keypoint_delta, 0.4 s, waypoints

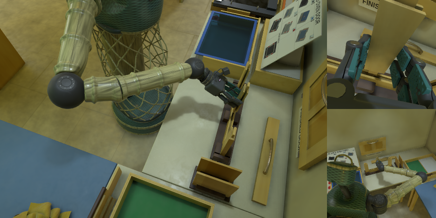R 310 813 564, 82 49 -29, -31 -4 -95, 44. Camera 1003, 0 85 53, 100 0 0

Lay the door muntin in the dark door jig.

R495514502503488487506493506
